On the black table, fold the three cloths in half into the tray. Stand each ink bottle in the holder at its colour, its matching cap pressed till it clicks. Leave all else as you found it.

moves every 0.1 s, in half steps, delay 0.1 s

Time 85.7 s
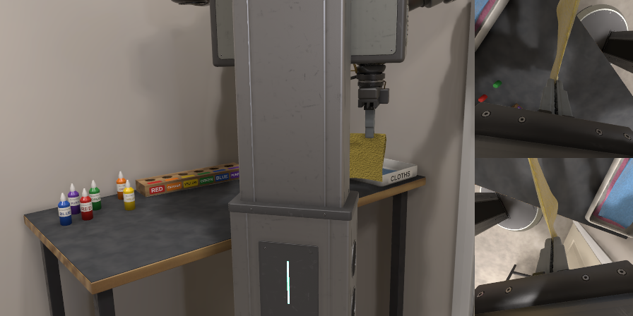C514 R582569568500600500535500593002e635473575 L541569583500600500465500406002e502473620

R500500508500506500500 L502500518500506500500
R501498514501510499500 L506498529501510499500
R501498520501514499500 L509498538503514500500
R500498527503516500500 L511498548503516500500
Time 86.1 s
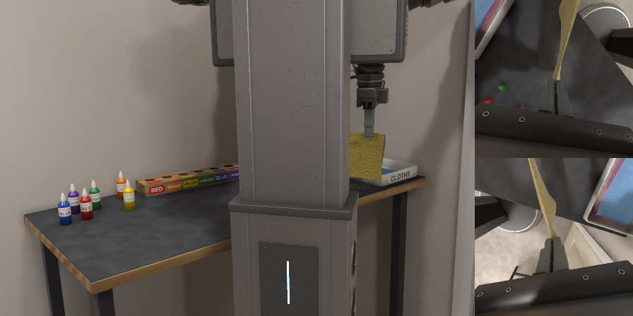C514 R582569570501600501540499592002e635473575 L542569588500600500461500408002e500472621

R501498531503518500500 L514498556504518498500
R503498535504520498500 L517498564504520498500
R503498538506522497500 L520500570504522498500
R505498542506524497500 L523500573504524496500e490486502
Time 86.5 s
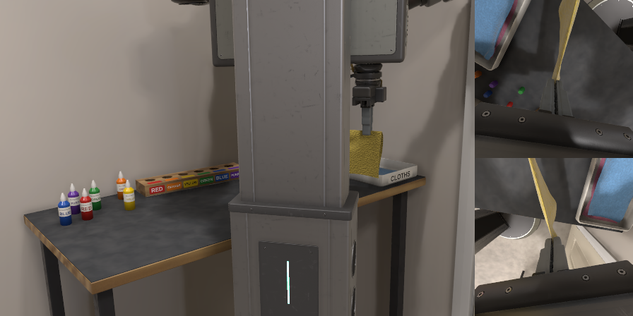C514 R582569577502600503552497585002e635472575 L545569600501600502448502414002e497471622

R506500546506524497500 L527498574505524494500
R511500548504524496500 L532498578507524495500
R514498550505524494500 L536498579507524495500
R516498550508522494500 L539498576508522494500
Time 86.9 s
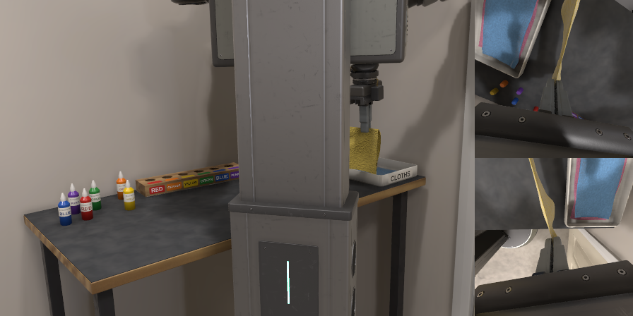C514 R584569586505600505566493575002e634472576 L551569615505600505435507425002e496469622

R519500550508520494500 L541498573507520493500
R524500551507518493500e490492505 L543500569507518493500
R529498551507516493500e489490503 L545500566508516491500e514502499
R532498548508512491500 L547498562508514491500e524502495
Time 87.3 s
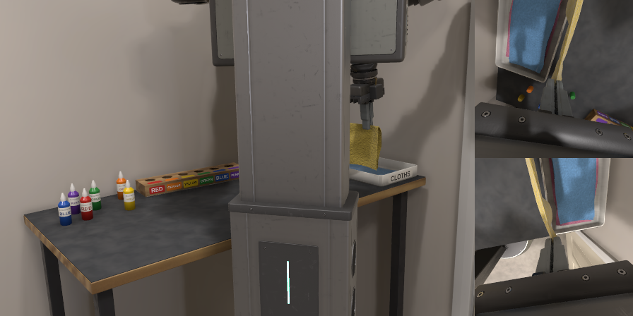C514 R589569597511599509575486564002e632471577 L560569630510599508425513435002e499469621

R535500545508510491500 L548498557508512491500e529504492
R540498542507508493500 L549498550508508491500
R544500541507506493500 L549500545508504491500
R547500538507502490500 L550500540508502491500
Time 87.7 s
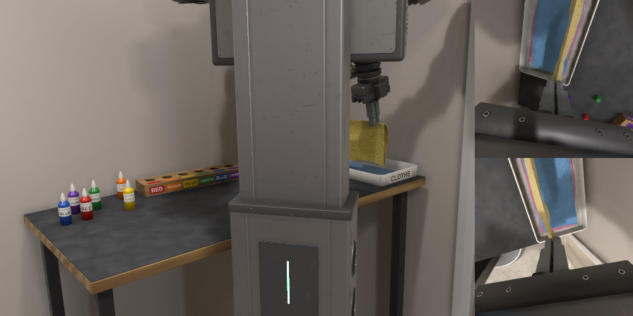C514 R596569607517598513579479558002e631470577 L570569642517598512422521442002e505470619

R545500536507500490500 L548500536508500491500
R544502532505500491500 L544502532508500491500
R544504532507500493500 L544504532508500491500
R539506528508500491500 L538506529507500493500
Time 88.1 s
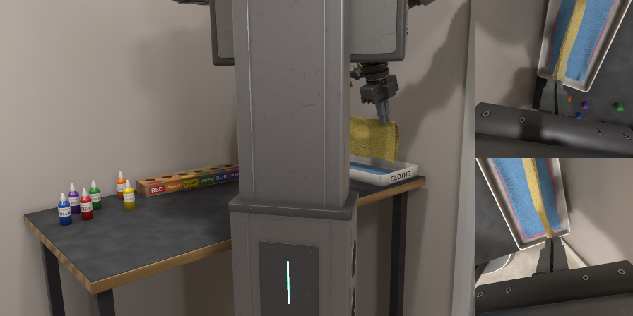C514 R606569614524596517577471557002e632470576 L580569649523596517423529443002e512473617

R537506525507500493500 L535506527507500493500
R531504523504500493500 L531504523505500491500
R526502519504500493500 L523504519504500493500
R518502513504500496500 L516502515504500496500
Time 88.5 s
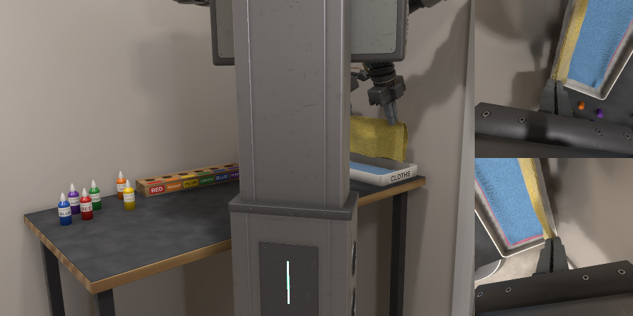C514 R613570619528594520575465556002e634471576 L587570655528594521425535445002e517478614

R512502508503500497500 L513500509
R507502504 L507500504
L501500501501500499500
hold
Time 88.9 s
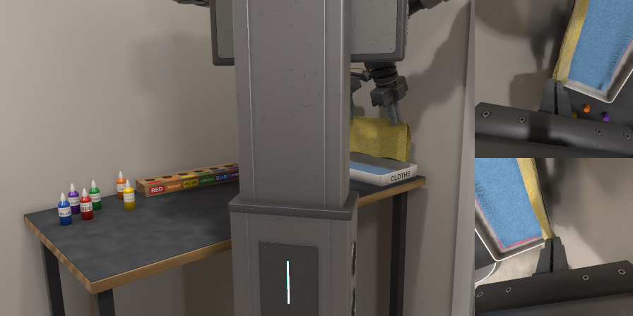C514 R615571621530593522575463555002e634471576 L589570656530593522425537445002e520479613

hold
hold
L500500500
hold
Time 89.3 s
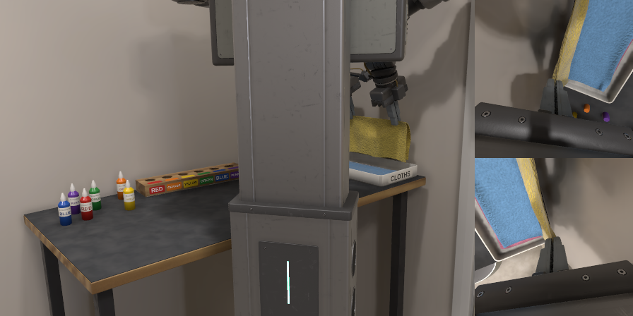C514 R615571621530593522575463555002e634471576 L589570656530593522425538445002e519479613

hold
hold
hold
hold
hold
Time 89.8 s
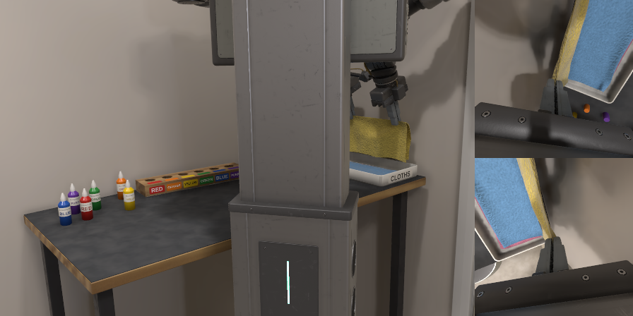C514 R615571621530593522575463555002e634471576 L589571656530593522425538445002e519479613

hold
R500504500 L501506501
R501512501 L503512503
R503516503 L503516503
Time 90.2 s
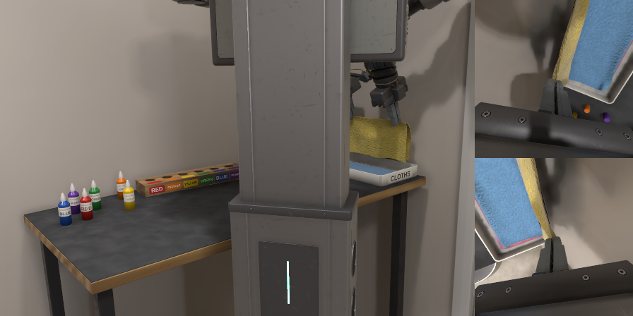C514 R615571621530593522575463555002e634472576 L589571656530593522425538445002e519480613

R503518503 L503518503
R501518501501502499500 L503520503
R500522500e492508503 L501520501
R499524499e493514502 L499522499
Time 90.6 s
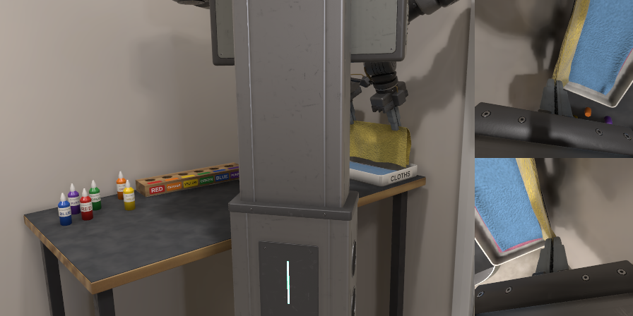C514 R616575622531593522575462554002e633475576 L590575657530593522425537445002e521483612

R497524497e493516502 L496524499
R494522495 L494524497
R491522492 L491524492
R485518489 L485518489
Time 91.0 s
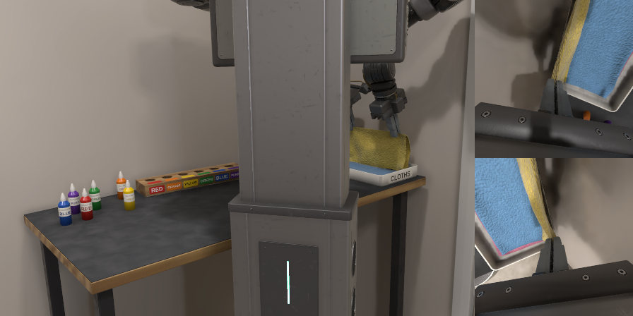C514 R615580621531593522575462554002e631478577 L589580656530593522425537445002e521487611

R481518485 L480516487
R477516484 L477516484
R477516484499498501500 L477516484
R478516483 L479516484499500501500
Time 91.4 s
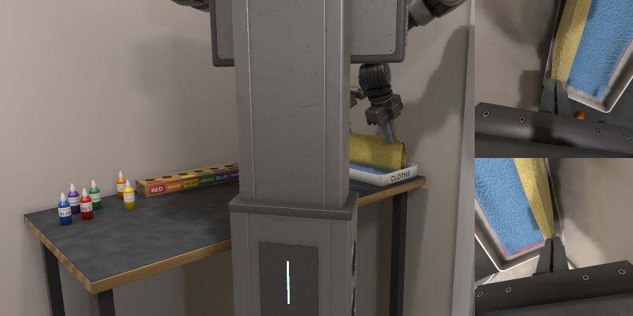C514 R611584618531593522575462554002e629481577 L585584654530593522425538445002e517488613

R479518484499500501500 L479518484497500503500e487498505
R479518484497500503500 L479520484
R481520485 L479520484499500501500
R479522484 L479520484497500503500
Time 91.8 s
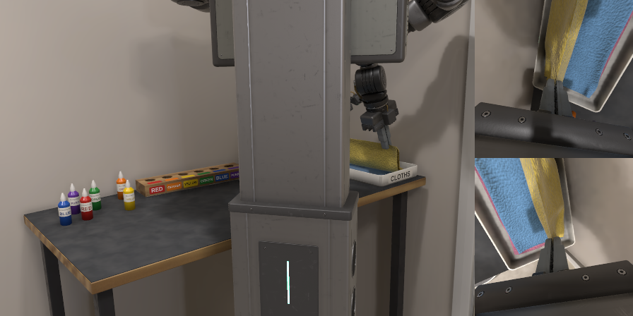C514 R607588615529593521575464556002e627484577 L581588650529593521425536445002e513488615

R479522484500500503500 L481522485
R481520485499500504500 L481524485499500504500
R482522487497500503500 L482522487
R482522487497500503500 L482522487497500503500
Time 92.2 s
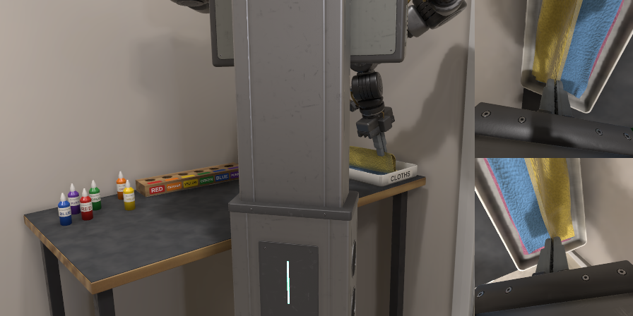C514 R603592612527594520576466556002e626487577 L577593647527594520424534444002e511491615

R484522488 L484522488
R485522489497500503500 L483522489497498503500
R487524488497500503500 L485522489
R488522489e492512500 L487522491499500504500e491522495
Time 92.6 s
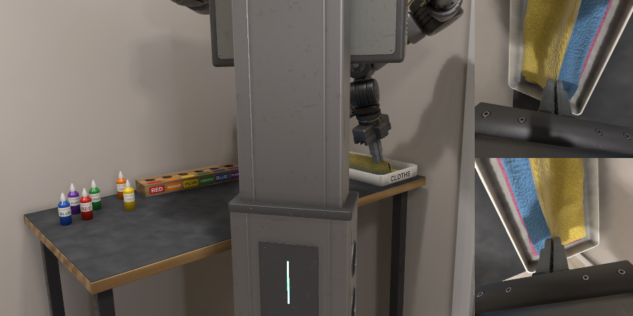C514 R599597610525595518576469556002e624491577 L573597645525595518424531443002e509493615

R488520489500500503500e489512500 L487522491
R487518491 L487520491499500501500
R488518492497500503500 L488518492499500501500
R490516493 L490516493
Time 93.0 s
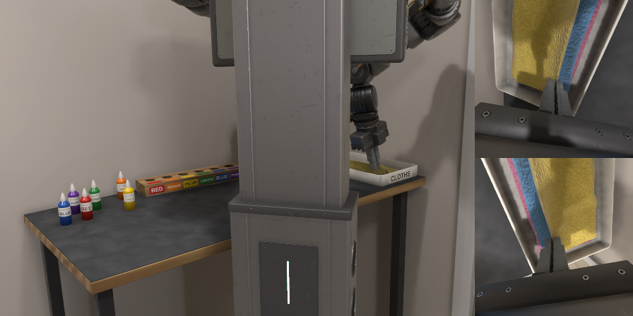C514 R597601608524596518577470557002e622494577 L571602643524596518423529443002e508497615

R491516492 L491516492499500501500
R491514492 L491514492
R493512493499500501500 L491510495499500501500
L494506497
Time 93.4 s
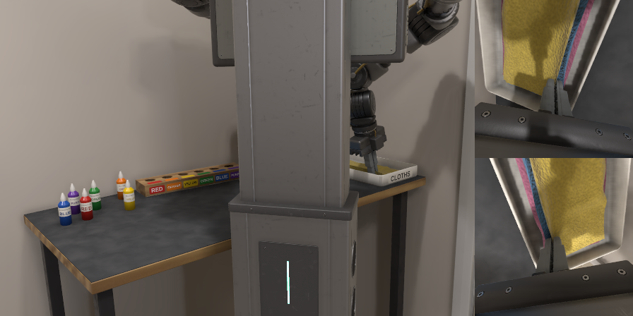C514 R595605606523596517577472557002e621497576 L569605641523596517423528443002e507499614

R499502499
hold
hold
R500500500500500500514 L500500500500500500514
hold
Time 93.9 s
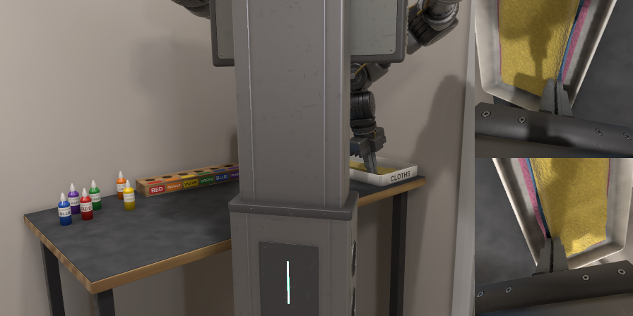C514 R594605606522596516577472557002e621498576 L569605641522596516423528443002e507500614

hold
hold
hold
hold
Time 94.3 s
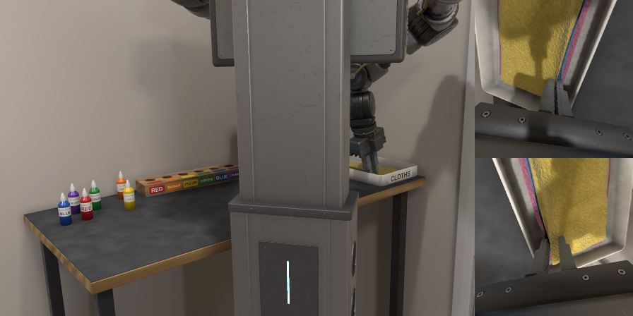C514 R594605606522596516577472557016e621498576 L569605641522596516423528443002e507500614

hold
hold
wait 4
R497488497499500501500 L496488496499500501500
R493476493497500503500 L493476493499500504500
